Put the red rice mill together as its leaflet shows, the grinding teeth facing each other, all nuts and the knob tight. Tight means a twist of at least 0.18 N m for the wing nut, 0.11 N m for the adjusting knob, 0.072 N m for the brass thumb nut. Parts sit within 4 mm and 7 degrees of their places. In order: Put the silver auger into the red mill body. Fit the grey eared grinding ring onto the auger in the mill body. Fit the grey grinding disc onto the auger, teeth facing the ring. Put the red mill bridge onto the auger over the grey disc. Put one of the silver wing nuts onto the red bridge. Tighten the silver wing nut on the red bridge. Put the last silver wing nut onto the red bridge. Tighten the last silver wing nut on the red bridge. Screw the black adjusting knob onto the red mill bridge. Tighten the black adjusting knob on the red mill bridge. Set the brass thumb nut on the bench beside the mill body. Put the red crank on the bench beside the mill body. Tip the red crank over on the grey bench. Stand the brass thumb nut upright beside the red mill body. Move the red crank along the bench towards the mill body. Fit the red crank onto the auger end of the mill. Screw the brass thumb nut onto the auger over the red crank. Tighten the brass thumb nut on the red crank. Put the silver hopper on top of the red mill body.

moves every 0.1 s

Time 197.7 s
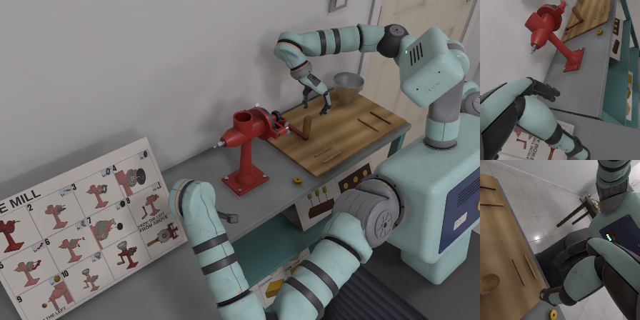C541 R555692530497600499587502451040t513513605i520565605m505566605e606643541 L479697424500600500498500400080t513510603i518411604m503411605e511694352

R502499511500518500500
R501500511499518499500
R501501511499519499500
R501501510500519500500
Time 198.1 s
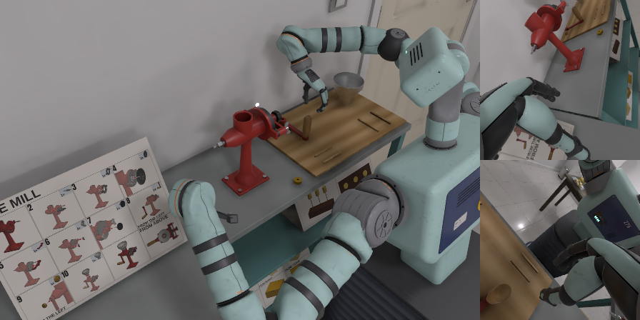C541 R554693535498600499570501429040t513513605i520565605m505566605e609648545 L479697424500600500498500400080t513510603i518411604m503411605e511694352

R502502509500518500500
R502503509500518500500
R501503509500518500500
R501503508500518500500
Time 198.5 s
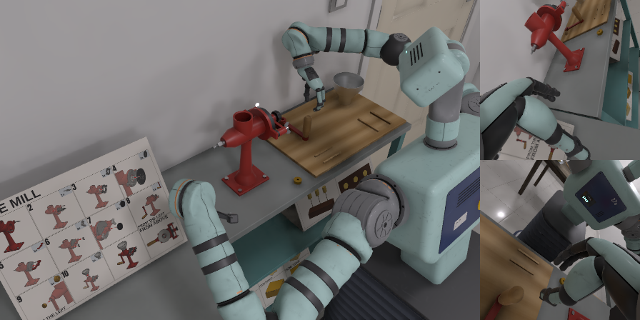C541 R554694540498600500544501410040t513513605i520565605m505566605e613653549 L479697424500600500498500400080t513510603i518411604m503411605e511694352

R501504507500519500500
R501505507499519500500
R501505507499518499500
R501506507500518499500e509518505
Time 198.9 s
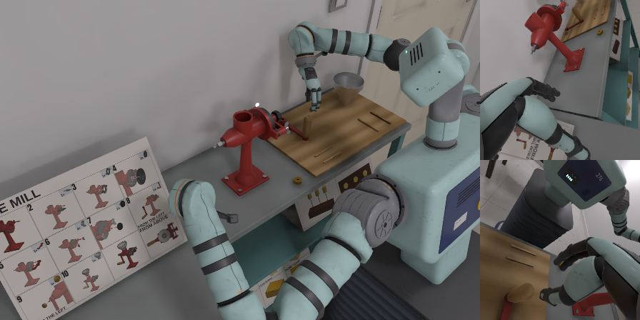C541 R554697544499600500517500401040t513513605i520565605m505566605e617660552 L479697424500600500498500400080t513510603i518411604m503411605e511694352

R501507505500518500500
R501507504500518500500
R501507504500519500500
R502507503500519500500
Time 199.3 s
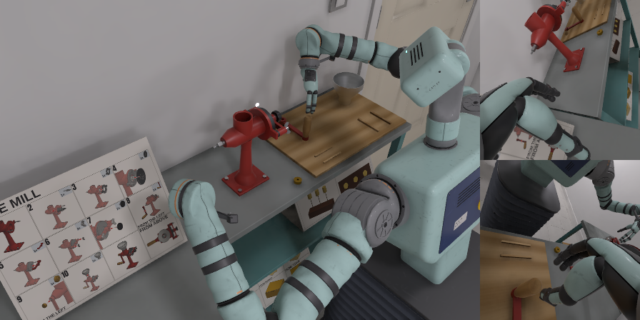C541 R554701546500600500488500401040t513513605i520565605m505566605e623667554 L479697424500600500498500400080t513510603i518411604m503411605e511694352

R502508502500518500500
R501509502500517500500
R501507501500514500500
R501504501500510500500
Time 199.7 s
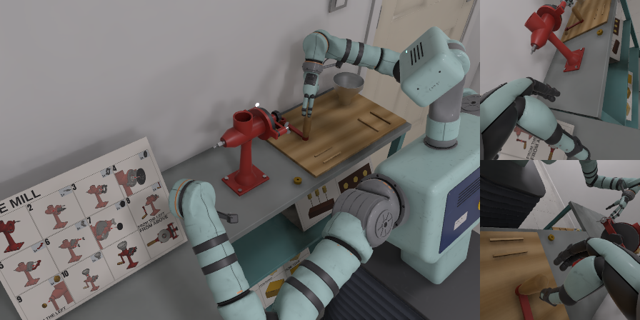C541 R554705546500600500465500406040t513513605i520565605m505566605e628674556 L479697424500600500498500400080t513510603i518411604m503411605e511694352

R501501500500505500500
hold
R502499500
hold
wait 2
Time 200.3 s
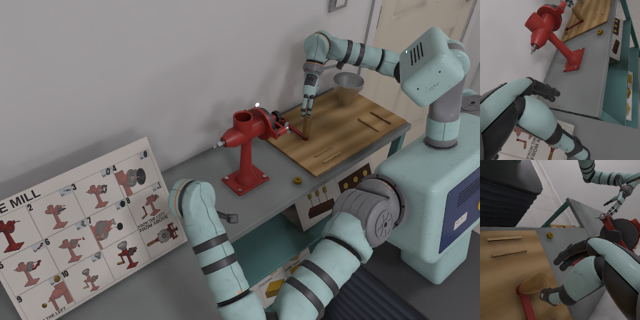C541 R554705547500600500463500407040t513513605i520565605m505566605e629675556 L479697424500600500498500400080t513510603i518411604m503411605e511694352

R502505499t500498500i500502500m500502500
R502512499
R502515500
R501516500
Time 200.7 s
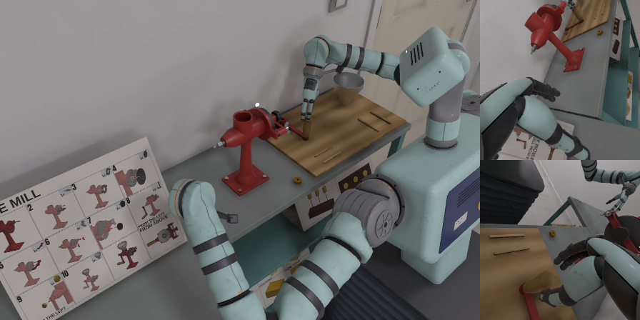C541 R554710547500600500463500407043t513511605i520567605m505567605e630677556 L479697424500600500498500400080t513510603i518411604m503411605e511694352

R501515499
R501514499
R502514500
R502514500
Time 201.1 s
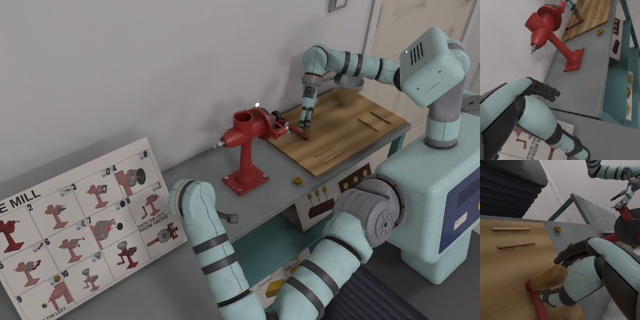C541 R554716546500600500463500407044t513511605i520567605m505568605e630681556 L479697424500600500498500400080t513510603i518411604m503411605e511694352

R501513500
R501513500
R502510499
R502506499
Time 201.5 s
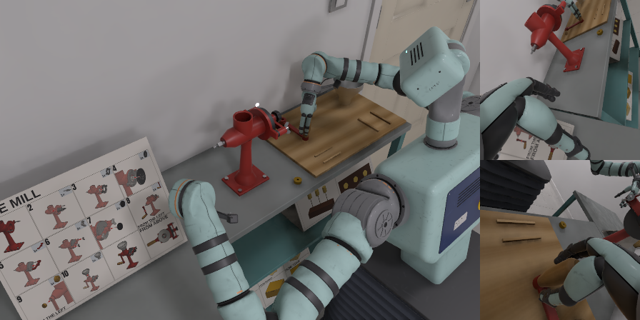C541 R554723546500600500463500407044t513511605i520567605m505568605e631684555 L479697424500600500498500400080t513510603i518411604m503411605e511694352

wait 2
R501499500
hold
Rt500504500i500497500m500498500
Rt500506500i500495500m500495500
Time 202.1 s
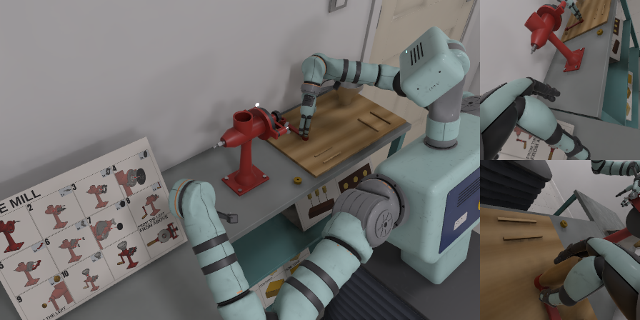C541 R554724547500600500463500407042t513512605i520566605m505567605e630685555 L479697424500600500498500400080t513510603i518411604m503411605e511694352

hold
Rt500505500i500495500m500495500
Rt500504500i500495500m500495500
Rt500504500i500495500
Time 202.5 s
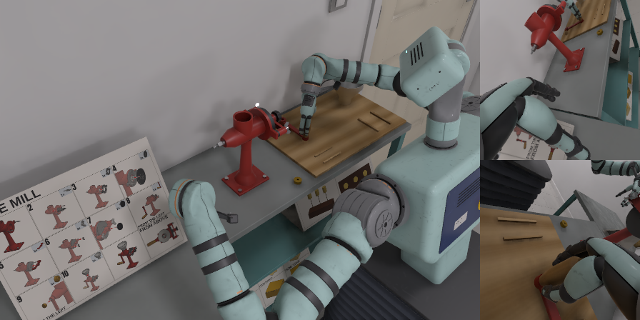C541 R554724547500600500463500407029t513518605i520560606m505560605e630685555 L479697424500600500498500400080t513510603i518411604m503411605e511694352

Rt500504500i500494500m500496500
Rt500505500i500494500m500496500
Rt500505500i500494500m500496500
Rt500505500i500499500m500496501
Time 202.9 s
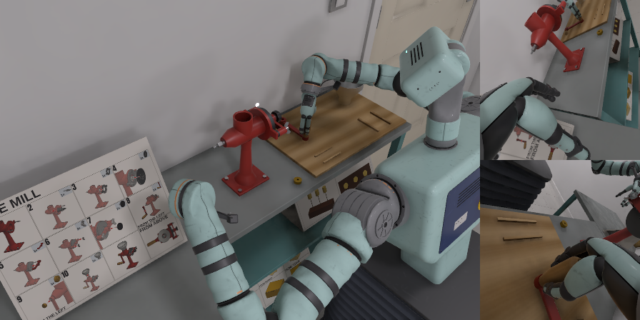C541 R554724546500600500463500407021t513522605i520555606m505556605e630685555 L479697424500600500498500400080t513510603i518411604m503411605e511694352

Rt500500499m500496500
Rt500502499i500498499m501500500
Rt500511497i499492498m500496498
Rt501520495i499488497m500493497
hold
Rm500493497
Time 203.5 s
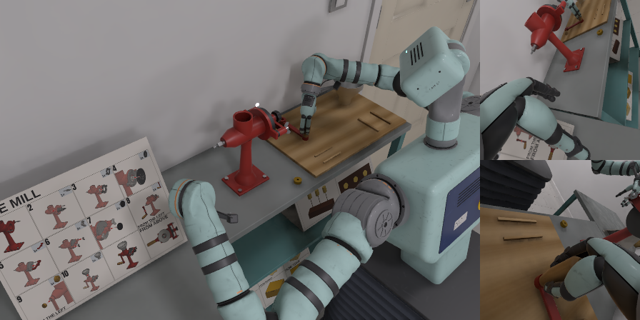C541 R554724547500600500463500407018t513523605i521554606m505555605e630685555 L479697424500600500498500400080t513510603i518411604m503411605e511694352

hold
Rt502518494m500492497
Rt502519494
Ri497489496
Rt503520493m499491496e498511497
Ri497488496e496519494
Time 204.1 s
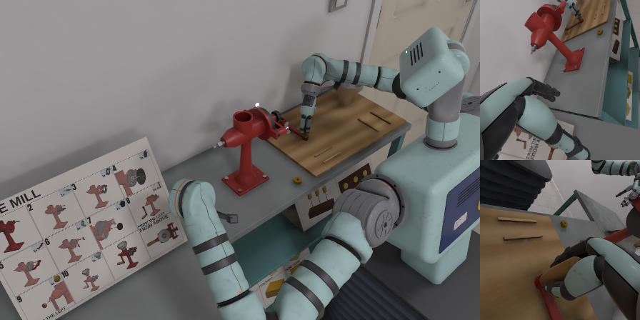C541 R554724546500600500463500407018t513524605i520554606m505555605e630687554 L479697424500600500498500400080t513510603i518411604m503411605e511694352

Rt503521493i498488496e495519493
R501495499
R502489499500501500500e497501498
R502482499500500500500
